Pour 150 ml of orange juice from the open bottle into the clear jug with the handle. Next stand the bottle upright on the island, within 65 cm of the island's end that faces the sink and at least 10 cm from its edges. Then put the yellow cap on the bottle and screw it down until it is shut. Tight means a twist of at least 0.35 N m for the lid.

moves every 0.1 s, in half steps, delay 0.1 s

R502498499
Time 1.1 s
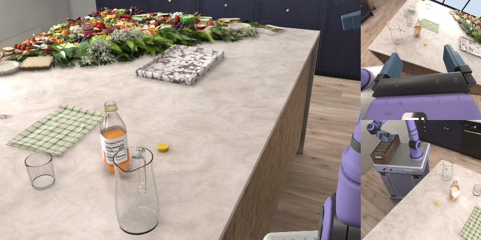C529 R595568495408533520508464593094e587528399

R486508505498498501500
R462524512496494501500
R439538521494490502500
R425546528494488502500
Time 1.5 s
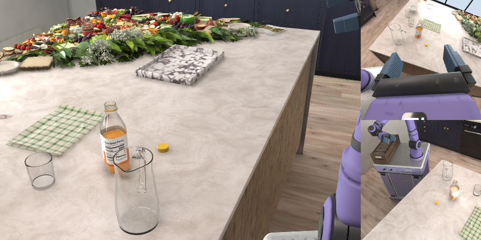C529 R587573498407533516504467594094e587528401

R417552531494486502500
R416554530491486501500
R416552530491486501500
R414552531491486501500
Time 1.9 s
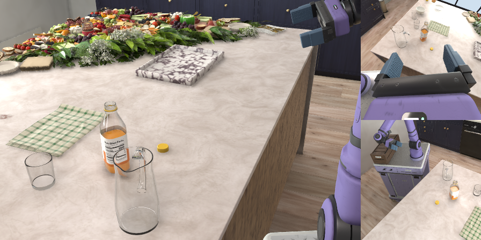C529 R568585505405532504494473596094e586529411

R416552530494486502500
R414552531494486502500
R414552531491486501500
R416552530491486501500
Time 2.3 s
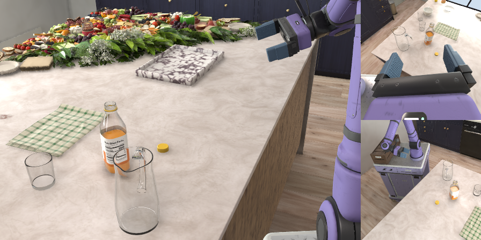C529 R549597512405531491484478596094e584532424

R416552530492486503500e490524570
R416552530492486503500
R420550532494488502500
R416552530493488500500
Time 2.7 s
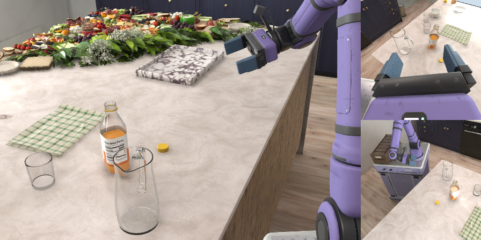C529 R530609519406529480474484595094e581538441

R416550530491486501500
R416550530492486503500
R417550531494488502500
R419550530494488502500
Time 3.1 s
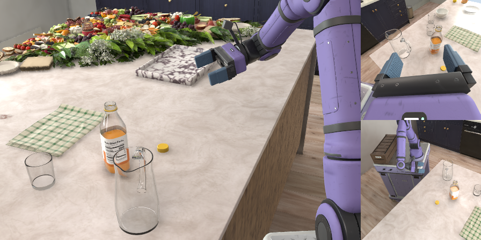C529 R511620526409526468464489593094e573547457

R417550528492486503500
R415552528491486501500
R416550530491486501500
R419550530492488503500
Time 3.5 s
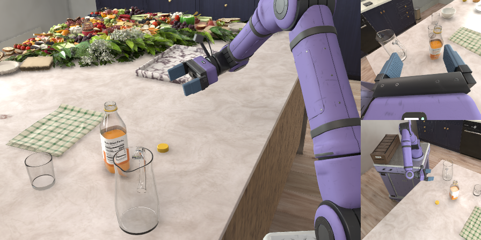C529 R492632533413523457455495589094e564561472

R417550531492488503500
R419548530494488502500
R422546528494488502500
R434540524494490502500
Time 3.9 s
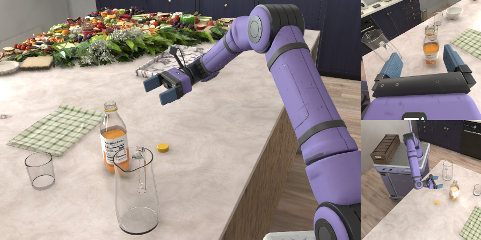C529 R474643540417519447446499584094e553579485

R455526516496492501500
R482510505
hold
hold
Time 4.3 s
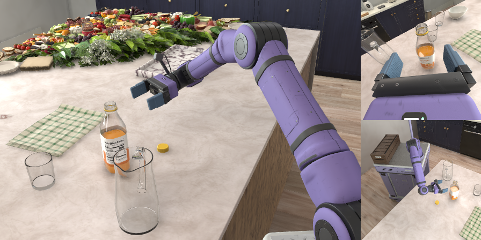C529 R468647542419518444443500582094e549586488

hold
R503496498
hold
R505494497
R507492495
R505494497
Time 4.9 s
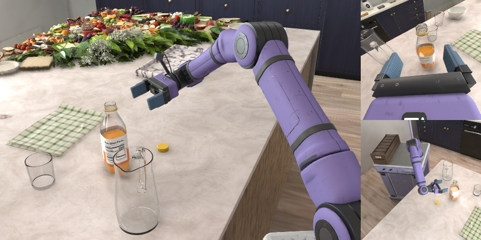C529 R468647542419518444443500582094e550585488

hold
hold
R493524493500500503500
R481556487
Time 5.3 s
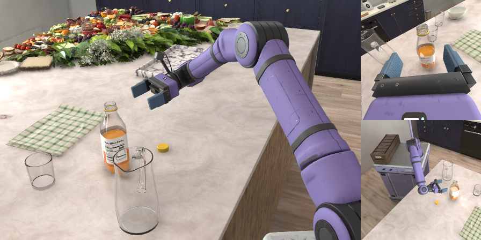C529 R468648541419517444443500582094e549587489

R470580482497502502500
R465586481498502504500
R454582473
R443570464
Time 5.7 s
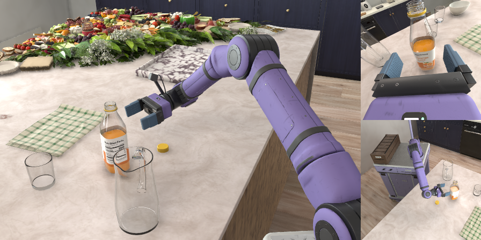C529 R459667537418514444444500583094e544597492

R443548460498500501500
R449532462
R463514472
R472508478
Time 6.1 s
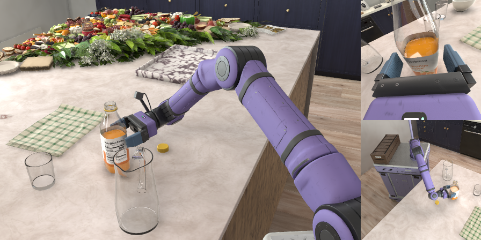C529 R448675530418513444444500583094e537602492

R481506484
R486504488
hold
R499496496
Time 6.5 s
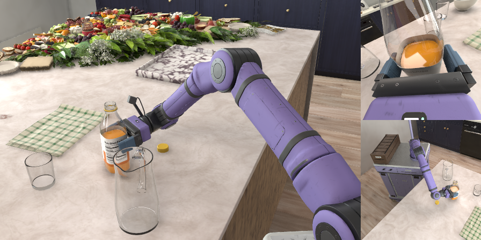C529 R445677527418514444444500583094e535603491

hold
hold
R502498499500500500497
hold
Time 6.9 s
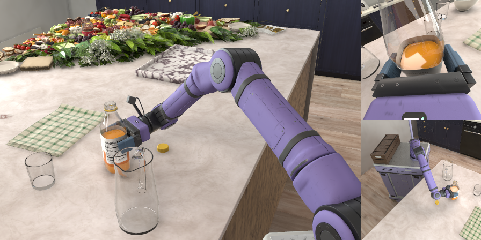C529 R445677527418514444444501583091e535603491

R503496498500500500497
hold
R503496498501500502497
R502498499
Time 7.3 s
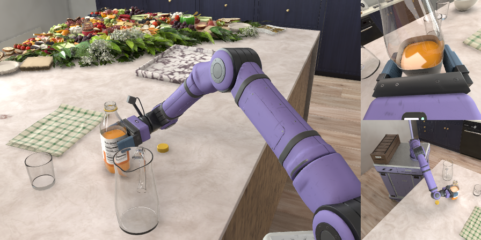C529 R445677527418514444444500583085e535603491

R502498499500500500497
hold
R503496498500500500497
hold
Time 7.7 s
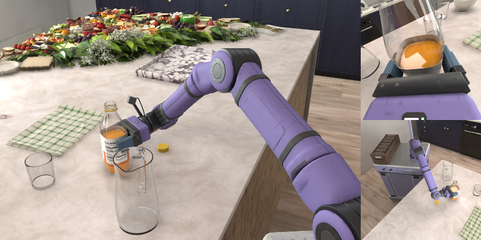C529 R445677527418514444444500583079e535603491

R502496499500500500497
hold
R500496497500500500497
hold
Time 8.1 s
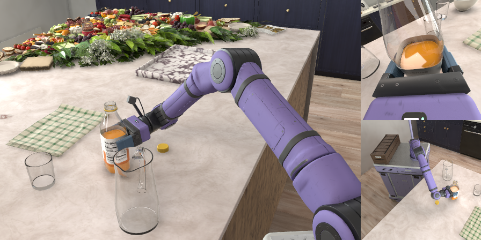C529 R445677527418514444444501583074e535603491

R502496496500500500497
hold
hold
hold
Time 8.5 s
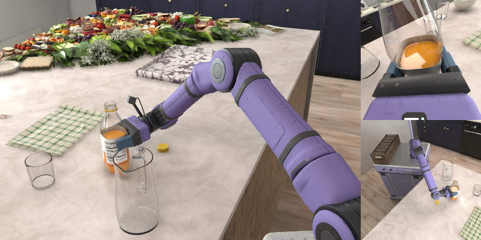C529 R445677527418514444444501583073e535603491

R503474498
R501450492504500502500
R497436471510496508500
R493440444518490515500
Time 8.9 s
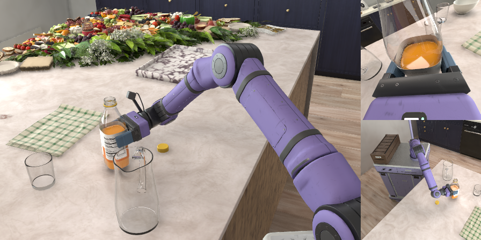C529 R444669525418514444443497582073e536596489

R488450428521488520500
R488456420524486520500
R488460416525486522500
R490462419525486522500
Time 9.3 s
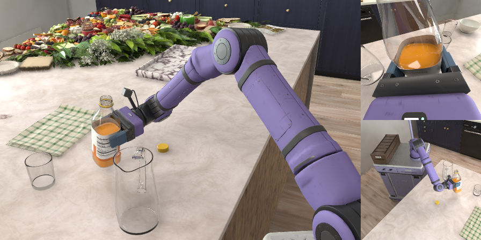C529 R441660508422512439438474574073e536586483

R490464419525486522500
R488464420525486522500
R493468434525488522500
R498472452524492524500
